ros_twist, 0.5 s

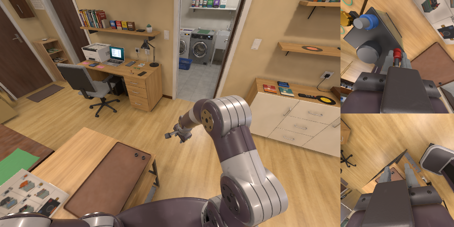R 461 -130 1058, 31 4 -95, -84 -46 -29, 40. L 33 587 976, -1 -1 -100, 100 -2 -1, 23. Base. Camera 22 -10 1687, 72 -10 -69, -14 -99 0

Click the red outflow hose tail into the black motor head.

right_twist: {linear: {x: 0.000, y: 0.000, z: 0.000}, angular: {x: 0.00, y: 0.00, z: 0.00}}
right_gripper: {position: 0.040}
left_twist: {linear: {x: 0.001, y: -0.001, z: -0.022}, angular: {x: 0.00, y: 0.00, z: 0.00}}
left_gripper: {position: 0.000}
cmd_vel: {linear: {x: 0.000, y: 0.000}, angular: {z: 0.000}}
